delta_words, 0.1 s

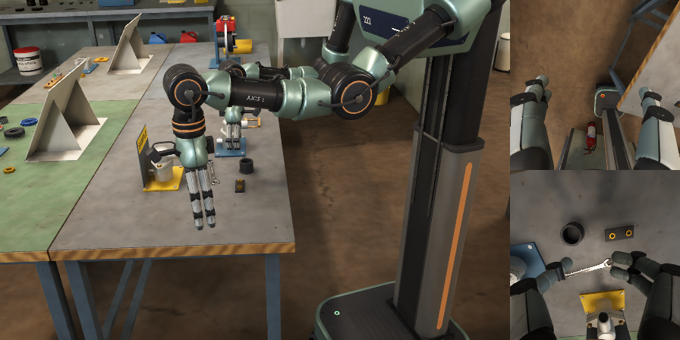R -83 629 1380, 0 100 0, -10 0 -99, 53, tips 0 -41 142, 12 29 131, -12 28 131. L -132 487 810, 0 100 0, -30 0 96, 126, tips 0 75 145, 12 -74 147, -12 -74 147. Base. Camera 745, -2 46 89, 100 4 0

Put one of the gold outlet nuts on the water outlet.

R right 8 down 24 near 62 cw 2 close 20t500511488i500488500m500487500 L right 0 tipaway 0 B500500500
